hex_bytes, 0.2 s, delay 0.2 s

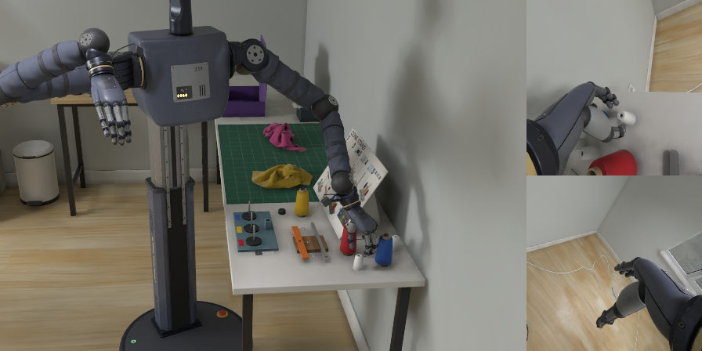R -342 544 1407, 0 100 0, 47 0 -88, 96, tips 15 -12 123, 21 106 124, 4 106 125, -13 107 122, -28 104 102. L 338 1049 1697, 0 100 0, -69 0 72, 43, tips 15 -18 124, 24 -74 125, 6 -77 125, -10 -40 66, -21 -39 59. Base. Camera 1903, 1 42 91, 100 -2 0

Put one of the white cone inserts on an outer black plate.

8008008008008008000008008008008008008008008008008008008008008008007FE7FE8C18008008009D87FE81E8038017DD8028007ED8027FD804810800800800800800800
